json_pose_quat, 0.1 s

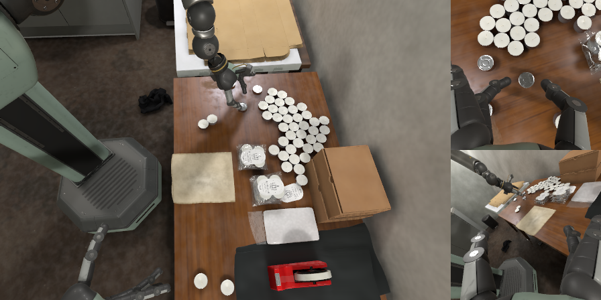R 571 -33 958, -13 94 -30, 93 1 -37, 126, tips 0 -76 145, 23 102 129, 0 74 147, -23 102 129. L 455 532 810, 50 21 -84, 36 -93 -1, 51, tips 0 36 145, 23 -101 130, 0 -33 147, -23 -101 130. Camera 713 79 1519, -22 33 -92, 78 63 4
{"right": {"position": [0.571, -0.033, 0.958], "rotation": [0.515, -0.640, -0.491, -0.290], "gripper": 0.126, "thumb": [0.000, -0.076, 0.145], "index": [0.023, 0.102, 0.129], "middle": [0.000, 0.074, 0.147], "ring": [-0.023, 0.102, 0.129]}, "left": {"position": [0.455, 0.532, 0.810], "rotation": [0.058, -0.944, -0.175, -0.275], "gripper": 0.051, "thumb": [0.000, 0.036, 0.145], "index": [0.023, -0.101, 0.130], "middle": [0.000, -0.033, 0.147], "ring": [-0.023, -0.101, 0.130]}}

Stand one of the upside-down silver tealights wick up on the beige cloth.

{"right": {"rotation": [0.515, -0.640, -0.491, -0.291], "thumb": [0.000, -0.075, 0.145], "index": [0.023, 0.103, 0.129], "ring": [-0.023, 0.103, 0.129]}, "left": {"position": [0.456, 0.533, 0.800], "rotation": [0.058, -0.944, -0.173, -0.275], "thumb": [0.000, 0.035, 0.145], "index": [0.023, -0.103, 0.129], "middle": [0.000, -0.034, 0.147], "ring": [-0.023, -0.103, 0.129]}}
